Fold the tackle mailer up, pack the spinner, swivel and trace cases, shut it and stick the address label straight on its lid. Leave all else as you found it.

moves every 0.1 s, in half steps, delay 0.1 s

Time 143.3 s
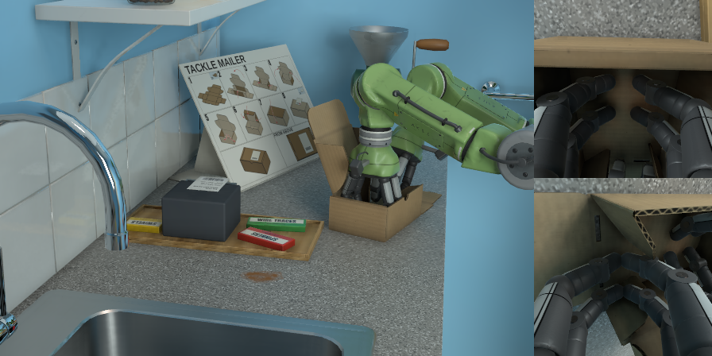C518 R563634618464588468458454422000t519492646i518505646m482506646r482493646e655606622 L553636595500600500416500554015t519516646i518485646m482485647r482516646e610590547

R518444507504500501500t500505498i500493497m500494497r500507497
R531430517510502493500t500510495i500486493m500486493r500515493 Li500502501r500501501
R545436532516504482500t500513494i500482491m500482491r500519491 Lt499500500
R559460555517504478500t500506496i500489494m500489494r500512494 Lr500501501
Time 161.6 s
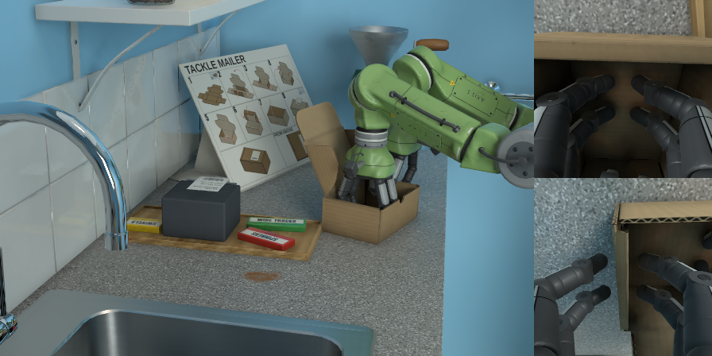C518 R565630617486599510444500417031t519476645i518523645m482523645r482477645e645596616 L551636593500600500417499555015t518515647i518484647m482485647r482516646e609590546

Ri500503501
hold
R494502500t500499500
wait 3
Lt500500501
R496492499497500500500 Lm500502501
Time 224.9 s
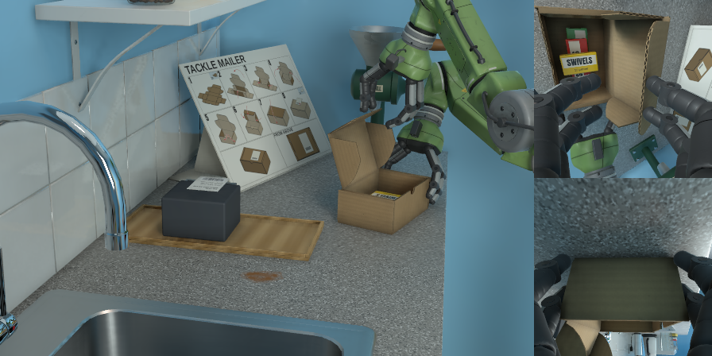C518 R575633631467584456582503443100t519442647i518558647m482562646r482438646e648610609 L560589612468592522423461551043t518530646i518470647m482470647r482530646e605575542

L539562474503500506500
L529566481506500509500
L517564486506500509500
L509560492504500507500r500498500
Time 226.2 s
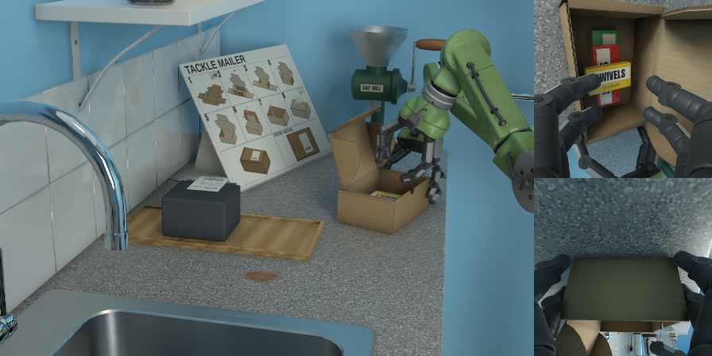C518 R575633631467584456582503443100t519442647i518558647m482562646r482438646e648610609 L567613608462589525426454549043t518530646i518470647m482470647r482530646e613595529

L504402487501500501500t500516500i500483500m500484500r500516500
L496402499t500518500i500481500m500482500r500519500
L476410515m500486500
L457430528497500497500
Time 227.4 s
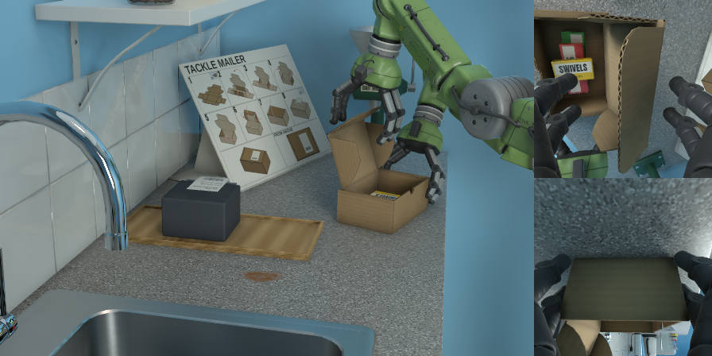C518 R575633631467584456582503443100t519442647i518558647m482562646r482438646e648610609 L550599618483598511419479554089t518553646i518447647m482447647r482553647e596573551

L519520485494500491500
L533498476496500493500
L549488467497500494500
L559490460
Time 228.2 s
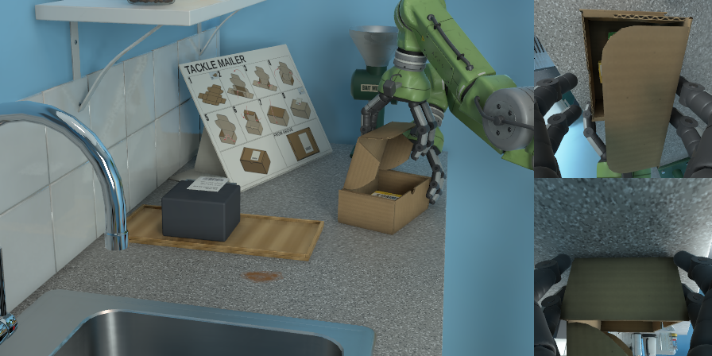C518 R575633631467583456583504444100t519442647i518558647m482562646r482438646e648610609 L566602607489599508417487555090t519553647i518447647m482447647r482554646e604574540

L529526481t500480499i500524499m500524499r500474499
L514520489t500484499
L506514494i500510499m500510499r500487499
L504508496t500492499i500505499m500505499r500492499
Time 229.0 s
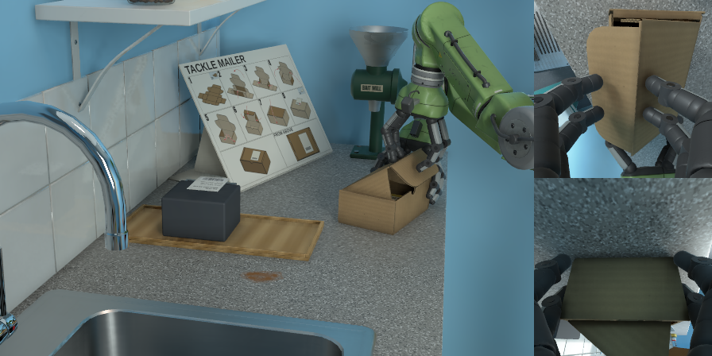C518 R575633631467584456583504444100t519442647i518558647m482562646r482438646e648610609 L572609603489599507417487555038t518527645i518474645m482473645r482529646e608579535

L494500503t500506501i500493501m500494501r500505501
L494500503t500502501i500497501m500498501r500502501
L491500503t500500501r500501501
L491500503501500504500t500496499i500507499m500507499r500494499
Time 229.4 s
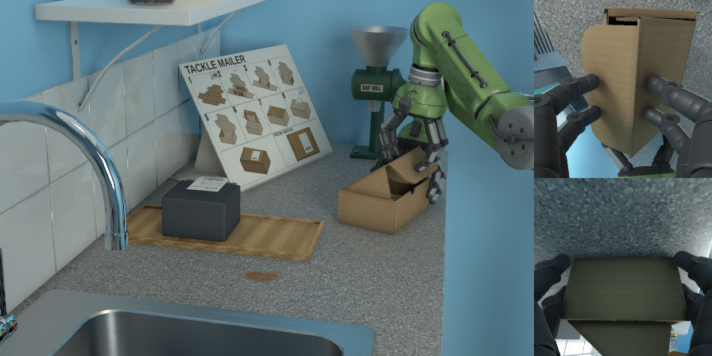C518 R575633631467584456583503444100t519442647i518558647m482562646r482438646e648609609 L571609604489599508417486555047t518532646i518469646m482469646r482531646e607580536

L493504501505500511500t500495499i500509498m500509498r500491498
L496510501512500519500t500494499i500510498m500510498r500491498
L497514500515500521500r500492499
L497514500515500524500t500496500i500506500m500506500r500494500
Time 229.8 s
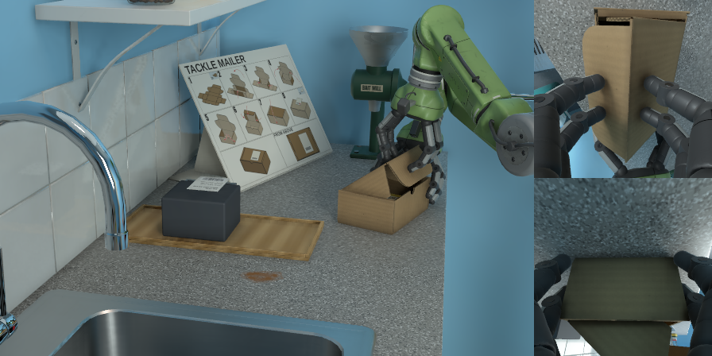C518 R575633631467584456583503444100t519442647i518558647m482562646r482438646e648610609 L569610605482598512419479554035t518526646i518475645m482475645r482526645e608584535

L493512501514500523500
L491512503512500519500t500499500i500502500m500502500r500499501
L490510504510500516500t500502500i500499500m500499500r500502501
L491510506508500514500t500504501i500494501m500494501r500507502
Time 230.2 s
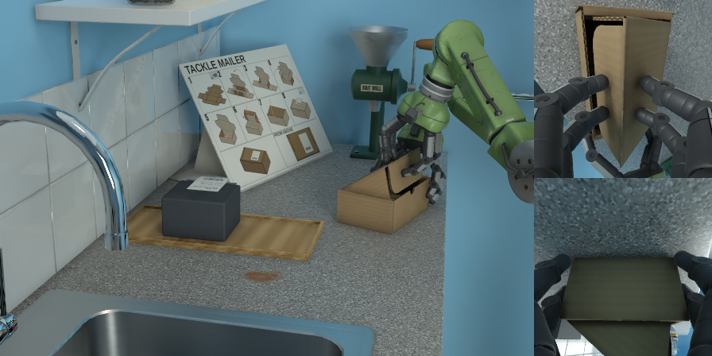C518 R575633631467584456582503443100t519442647i518558647m482562646r482438646e648610609 L568612606468592521423461551028t518523645i518479645m482478645r482521645e612593531

L494506503507500510500t500507501i500490501m500490501r500510501
Li500490502m500490502r500509501
Li500492501m500492501r500507500
Li500495501r500502500
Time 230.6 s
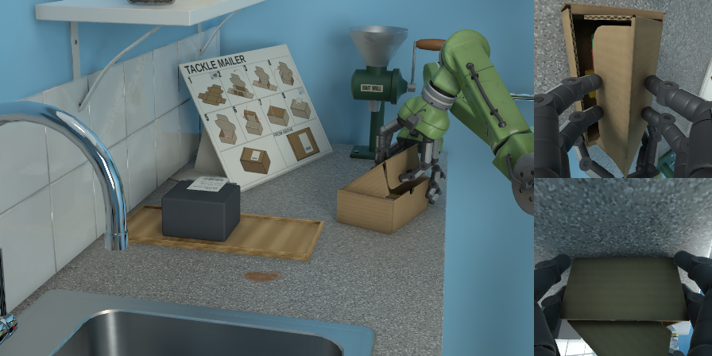C518 R575633631467584456582503443100t519442647i518558647m482562646r482438646e648610609 L566613607462589525426454549043t518529646i518470646m482470646r482529646e613596529

R501498499500500500500 Lr500499500
Li500499500
R501500499 L499500499i500501500m500501500
L499502499499500499500i500502500m500502500
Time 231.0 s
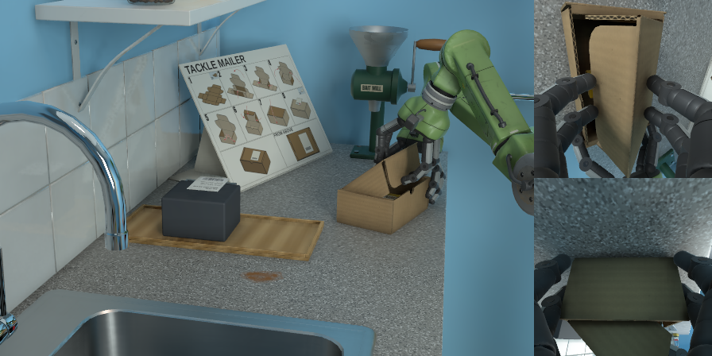C518 R575633631466584457582503443100t519442647i518558647m482562646r482438646e648610609 L566613607462589525426454549048t518530646i518466647m482466647r482531647e613596529

Li500503500m500503500
Li500503500m500504500
Li500503500
Li500504499m500504499
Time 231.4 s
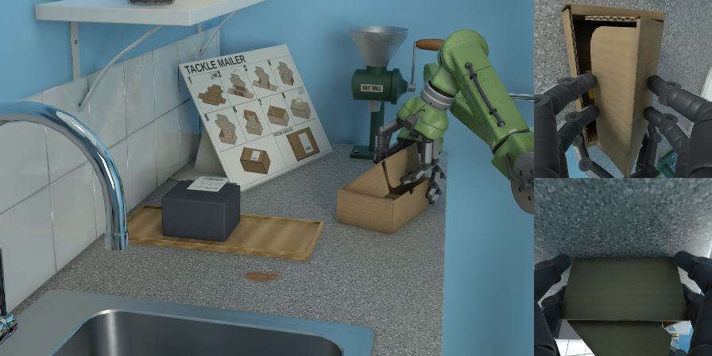C518 R575633631466584457582503443100t519442647i518558647m482562646r482438646e648610609 L566613607462589525426455549047t518530646i518467647m482467647r482530647e612596529

hold
L500502497t500499500i500504499m500504499r500499500
L501510496499500496500
L503518494493500490500
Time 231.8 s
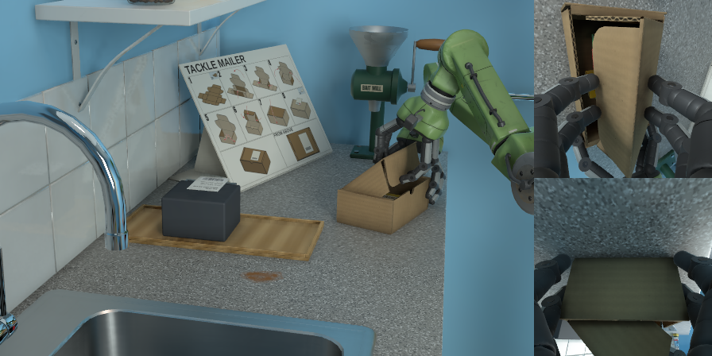C518 R575633631466584457582503443100t519442647i518558647m482562646r482438646e648610609 L566613607462589525426455549046t518531647i518469646m482469646r482531647e613596529

L503520494492502486500m500503500r500498500
L501516496490502484500t500498500
L501512496489500483500
L506510494489500486500m500503500
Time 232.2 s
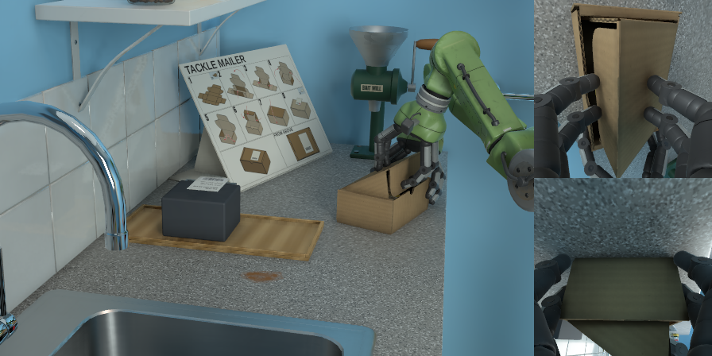C518 R575633631466584457582503443100t519442647i518558647m482562646r482438646e648610609 L567616607470593521423463552044t518530646i518470646m482470646r482530646e611594531

L514506489493500490500
Rt500496500i500505500m500458500r500541500 L526504481i500503500
Rt500490500i500510500m500464504r500536504 L533504476t500498500r500496500
Rt500489500i500512500m500467506r500531506 L534504475i500500501m500499500
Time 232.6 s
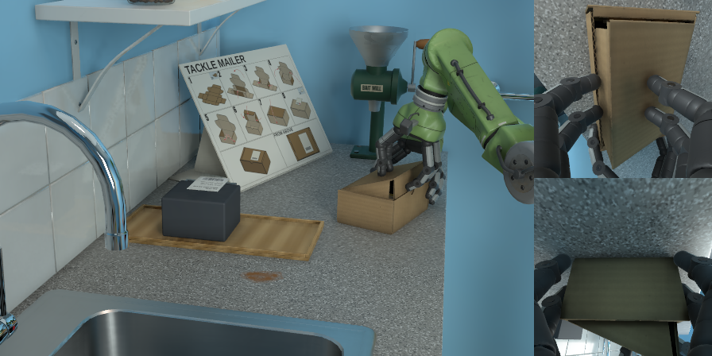C518 R575633631466583456582503443101t519441647i518558647m482563646r482438646e648610609 L569617605476596516421471553044t518531647i518471646m482472647r482532647e611592531

R501498499500500500500t500492500m500469506r500529506 L530514479501500501500i500498500m500498500r500495500
Rm500470506r500527506 L521524485503500503500i500498500
Rm500471505r500526505 L513530490r500495499
Rm500472505r500525504 L507528493500500500500r500493499
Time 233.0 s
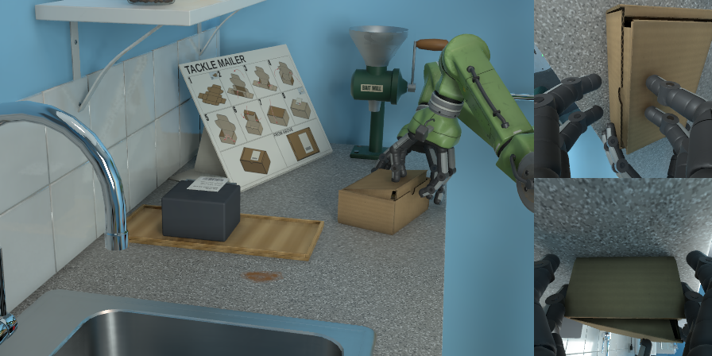C518 R576632631466583456582503443124t519430647i518570647m482564649r482438649e648609609 L575619601475595518421469553043t518530647i518471647m482471647r482533648e614595526

Rm500473504r500523504 L504524496
Rm500473504r500522503 L503520497r500491499
Rm500474504r500520503 Lr500490498
Rm500475504r500518503 L503508497t500501500
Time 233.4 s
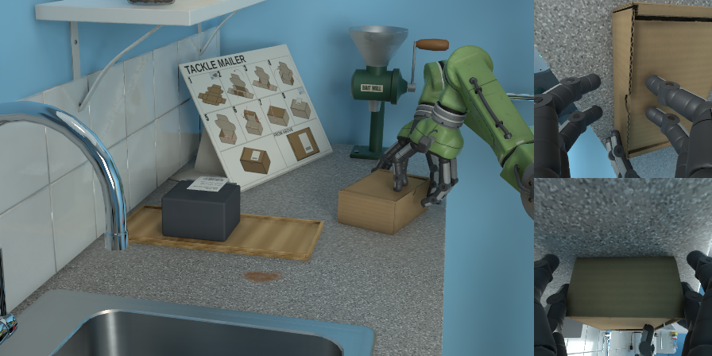C518 R576632631466583456582503443125t519430647i518571647m482565649r482437650e648609609 L575623601474595518421468552043t518529647i518470647m482470647r482533647e615598524

Rm500477504r500517503 Lr500490498
Rm500478504r500515503
Rm500479503r500514502
Rm500480503r500513502 Lr500490499
R500500497500500500500m500481503r500511502
Rm500482503r500510502
R500498500m500484503r500509502 Lr500489499
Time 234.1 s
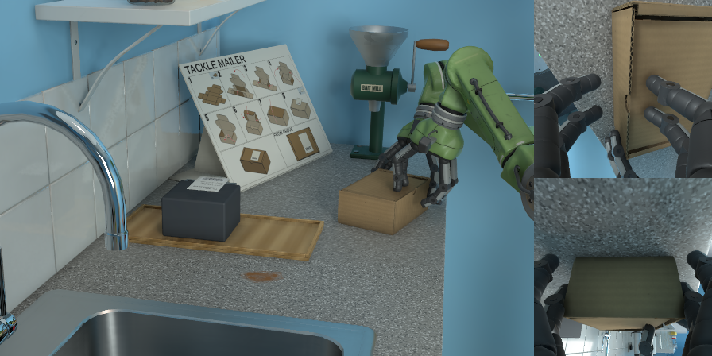C518 R576632631467583455583503444125t519430647i518571647m482565649r482436649e648609610 L575624601474595518421468552043t518530647i518470647m482470647r482531646e615598524

Rm500485502r500508502
R500498497500500500500m500486502r500506501
Rm500487502r500505501
Rm500489502r500504501 Lr500489498
Rm500490502r500503501
Ri500499500m500491502 Lt500499500m500501500r500490499
Rt500495499i500505499m500498502r500496500 L501494496t500493500i500506500m500506500r500491500
Rt500492497i500508497m500504500r500490498 L500472497497500500500t500489500i500511500m500510500r500488500
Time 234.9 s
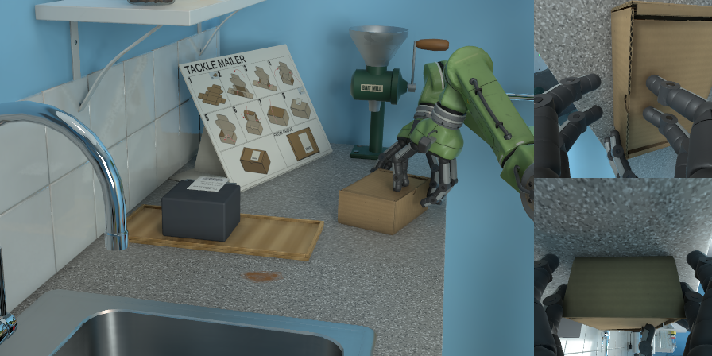C518 R576632631467583455583503444126t519429647i518571647m482565648r482433648e648609609 L575623601474595518421468553041t518528647i518471647m482472647r482527646e615597524

Rm500507498r500489497 L476452501500494508500t500495499i500508499m500508499r500494499
Rm500509497r500491497 L441446505504486521500t500488496i500518495m500518495r500485495
Rm500510496 L408452509508478531500t500498500i500502500m500502500r500498500
R501500499m500508497 L392460513509476538500t500497499i500504499m500504499r500496499
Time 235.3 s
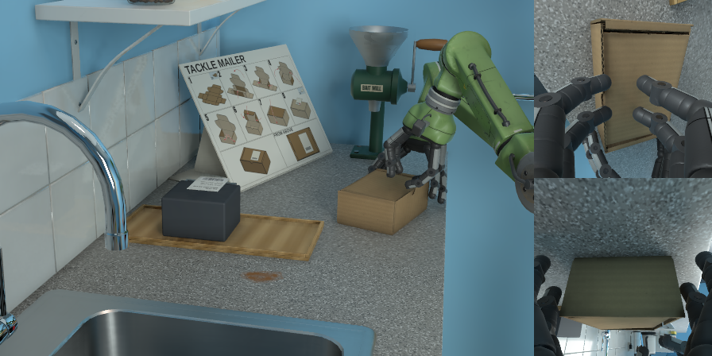C518 R575632631467583455583503444126t519422644i518578644m482572647r482423645e648609610 L567615601464592517421460547018t518518645i518484644m482484645r482516644e613595527

R508494509507500496500r500499499 L387468512511474540500t500493498i500509497m500509497r500490497
R518484527519496490500t500501501i500501499m500496501r500503501 L387478512509474541500t500501501i500497501m500497501r500503501
R525474534523496486500t500512503i500496503m500489502r500510502 L389484512511474540500t500503502r500505502
R524470530523496486500t500514503i500490503r500513502 L389490512511474540500i500492503m500492503
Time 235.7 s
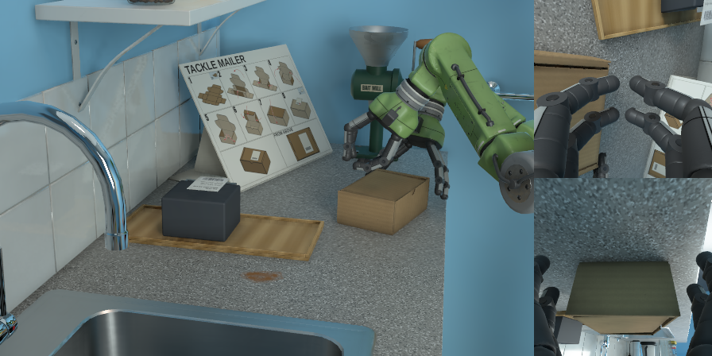C518 R578631635471588461584504445126t519422644i518578644m482575645r482423645e648606610 L543609604438578514428438530012t518515645i518487644m482487644r482512644e609596533

R518468521521500488500m500490501 L389496512509476541500
R514470517520500486500t500504500i500489501m500489500r500510500 L388500514509476541500
R508478511514502489500t500503500i500489500m500488500r500512500e500462494 L387508512511474543500
R504490504507500496500t500506500i500489500m500488500r500512500 L385516514512474541500
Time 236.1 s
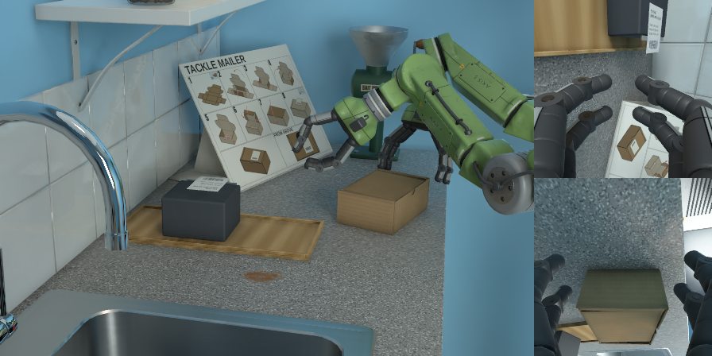C518 R582624640480595475584503446113t519436647i518565647m482559647r482439647e648594609 L516608607416554503446416511022t518519647i518481646m482481646r482519646e603599541

Rt500507500i500488500m500488500r500512500 L397522514511478537500
R501498499t500508500i500488500m500488500r500512500 L414524511508482531500
Rt500507500i500488500m500488500r500512500 L436526506507486524500
Rt500508500i500488500m500488500r500512500 L453524504505490520500
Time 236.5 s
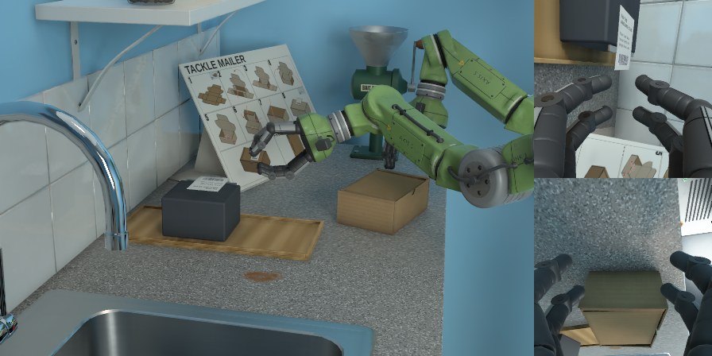C518 R582624641480595476584504446092t519444647i518552647m482547647r482452647e648593608 L498612610407537493463407501022t518519647i518481646m482481646r482519646e597599547

Rt500508500i500488500m500488500r500512500 L467522504505494514500
Rt500509500i500488500m500488500r500512500 L476522501504496510500
Rt500509500i500488500m500488500r500512500 L484516498
Rt500510500i500488500m500495500r500505500 L493508498500498503500
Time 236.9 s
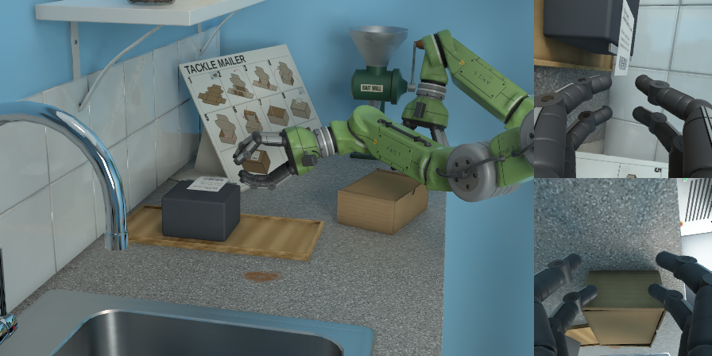C518 R582624640480595476584504446068t519454647i518538647m482533647r482465647e648593608 L492616611405528490472404497022t518519647i518481646m482481646r482519646e593598551

Rt500510500i500490500m500495500r500505500
Rt500512500i500495500r500504500
Rt500512500i500496500
Rt500503499i500494499m500494499r500506499
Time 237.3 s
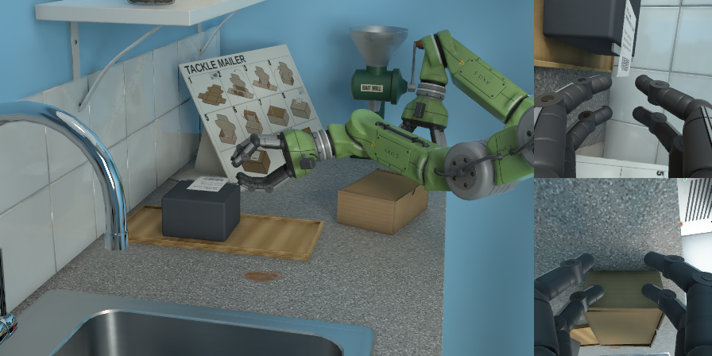C518 R582624640480595476584504446043t519469647i518528647m482527647r482473647e648593608 L491617611404527489473404497022t518519647i518481646m482481646r482519646e592598552

Rt500507498i500484497m500484497r500515497
Rt500503500i500498500m500498500r500502500 L493502496
Ri500496501m500497501r500503501 L482508495
Rt500503501i500498502m500498502r500502502 L475510494500502500500
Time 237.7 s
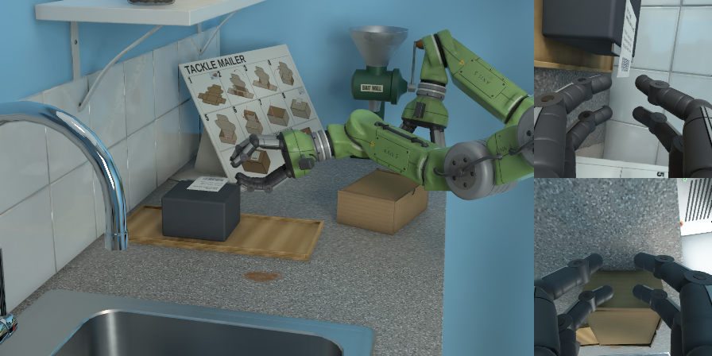C518 R582624640480595476584504446029t519474646i518520646m482519646r482480645e648593608 L490617611404527489473404497022t518519647i518481646m482481646r482519646e592597552

Rt500505500i500496500m500496500 L475510494
Rt500505500i500494500m500495500r500505500 L477510494
Rt500505500i500494500m500494500r500506500 L482506495
Rt500505500i500495500m500495500r500506500 L490506496
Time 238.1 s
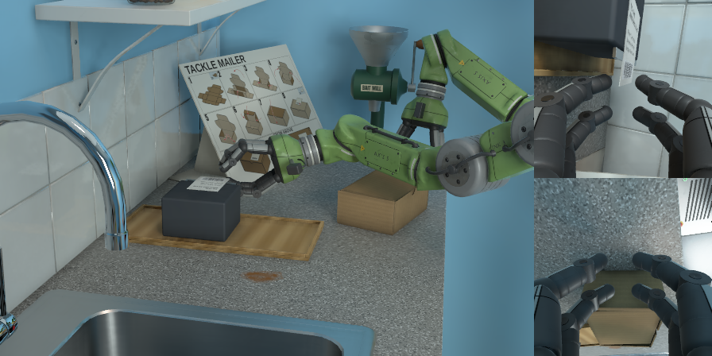C518 R582624640480595476584504446021t519479647i518516647m482516647r482483647e648593608 L485620610404527490473404497022t518519647i518481646m482481646r482519646e589596553

Rt500505500i500494500m500495500r500506500 L496500496
Rt500505500i500494500m500494500r500506500
Rt500505500i500494500m500495500r500506500 Lt500499500
Rt500505500i500494500m500494500r500506500 Lt500495500i500504500m500504500r500496500
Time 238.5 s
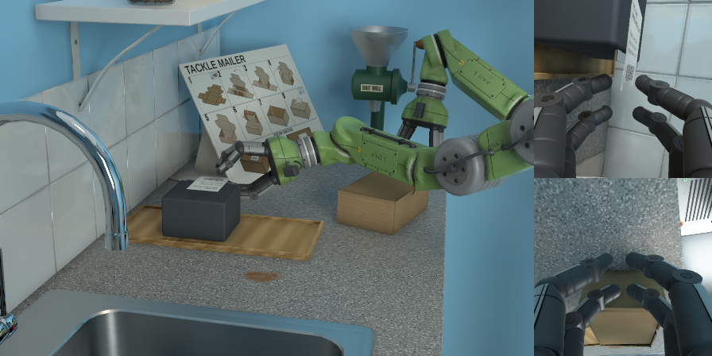C518 R582624640480595476584504446007t519485647i518509647m482509647r482491647e648593608 L484620610404527490473404497022t518519647i518481646m482481646r482519646e588596553

Rt500505500m500495500r500505500
Rt500505500 Lt500495500i500504500m500504500
Rt500505500r500503499 Lt500495500i500504500m500504500r500496500
Rt500505500m500497499 Lt500495500i500504500m500504500r500496500
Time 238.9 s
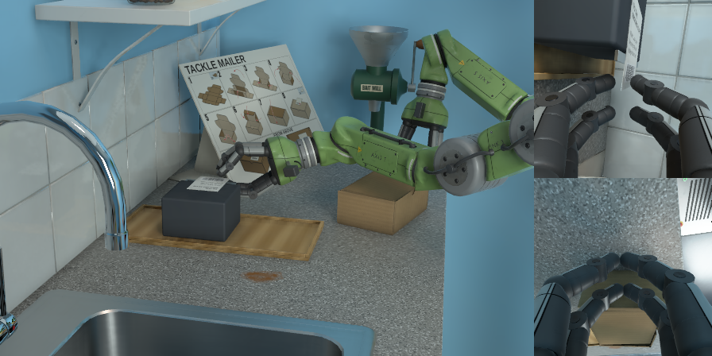C518 R582624640480595476584504446000t519490647i518505647m482507648r482493648e648593608 L484620610404527490473404497013t518514647i518485646m482485646r482515646e588596553

Rt500502499i500496499m500495498r500505498 Lt500495500i500504500m500504500
Rt500507496i500488494m500487494r500513494 Lt500495500i500504500m500505500r500496500
Rt500504498i500493497m500492497r500508497 Lt500495500i500504500m500505500r500496500
Ri500494497m500493497 Lt500500499i500504500m500505500r500496500
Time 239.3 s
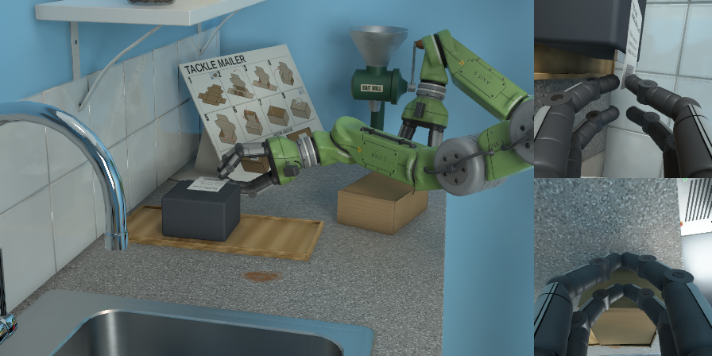C518 R582624640480595476584504446000t519492646i518504647m482506647r482494648e648593608 L484620610404527490473404497002t518508647i518490646m482490646r482510646e588596553

Rm500493497r500507497 Lt500500499i500504500m500505500r500496500
Li500504500m500504500r500496500
Rt500503499m500493497 Li500502500m500501500r500498500
Lt500493497i500508496m500509495r500492496
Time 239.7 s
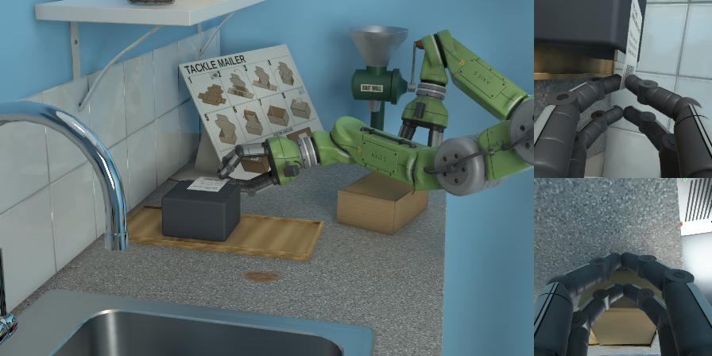C518 R582624640480595476584504446000t519492647i518505647m482506648r482494648e648593608 L484620610404527490473404497000t518509647i518493647m482494647r482508647e588596553

Ri500495498m500494497r500506497 Lt500488494i500516491m500517490r500484491
Rt500503498 Lt500484492i500521488m500522487r500479488
hold
Rr500506497 L503492497m500520489
